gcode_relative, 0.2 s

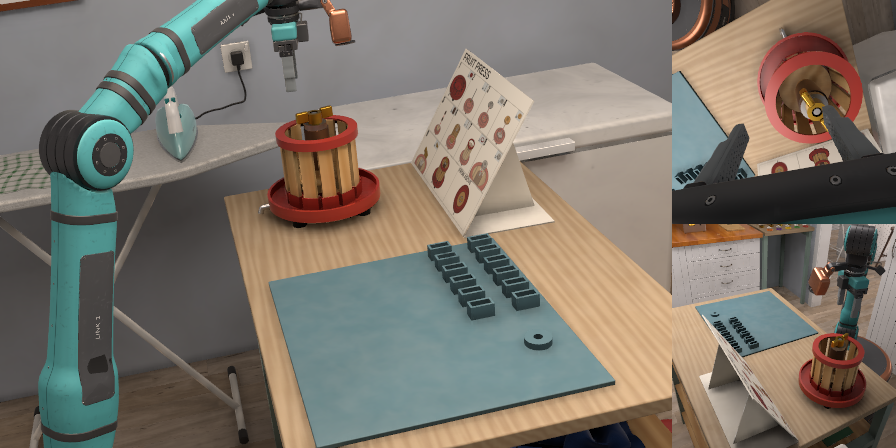R 530 499 313, 0 0 -100, 9 100 0, 80. Base. Camera 486 -1265 820, 5 90 -43, 99 -11 -11

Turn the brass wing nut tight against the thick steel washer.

G91 G1 X-2.1 Y-2.4 Z2.0
